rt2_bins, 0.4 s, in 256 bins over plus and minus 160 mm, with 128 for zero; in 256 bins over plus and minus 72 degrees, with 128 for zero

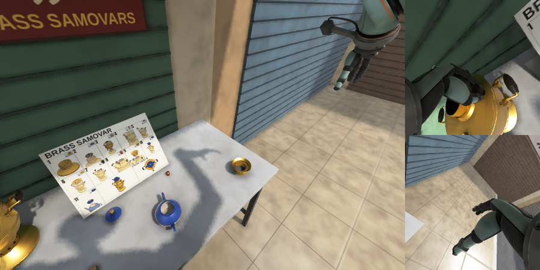R 521 -440 530, 0 0 -100, 50 -87 1, 81, tips 13 -10 103, 18 89 104, 3 90 105. L 437 592 244, 0 0 -100, -62 -78 0, 18, tips 13 -24 104, 20 -54 105, 5 -54 105. Base. Camera 133 -9 691, 77 -9 -63, -10 -99 1

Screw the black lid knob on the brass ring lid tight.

0 127 128 128 128 128 128 0 128 128 128 128 128 128 128 128 128 128 127 129 128 128 54 244 128 128 128 128 128 128 128 128 128 128 128 128
